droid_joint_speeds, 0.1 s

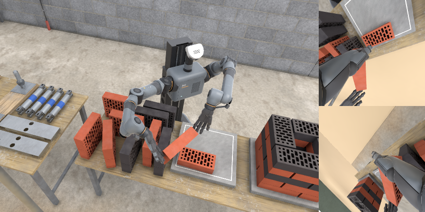R joints 88 92 -83 49 -27 79 -83, 648 -472 466, 61 79 1, 17 -11 -98, 27, tips 58 103 74, 33 140 100, 6 153 101, -22 147 93. L joints 141 23 -125 61 -12 50 14, 615 -210 432, 77 -54 -35, 45 7 89, 28, tips 58 -103 74, 33 -143 97, 6 -153 101, -22 -148 93. Torso joints 430. Base. Camera 1196 -826 1455, -61 32 -72, 42 91 5

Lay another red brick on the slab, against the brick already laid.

[-0.01, -0.01, 0.00, -0.02, 0.01, 0.01, -0.01, 0.73, 0.000, 0.000, 0.000, 0.000, 0.018, -0.018, 0.000, 0.000, 0.000, 0.000, 0.000, 0.000, 0.00, -0.02, 0.00, -0.02, 0.00, 0.01, 0.00, 0.71, 0.000, 0.000, 0.000, 0.000, 0.000, 0.000, 0.000, 0.000, 0.000, 0.000, 0.000, 0.000, 0.000, 0.000, 0.000, 0.00]
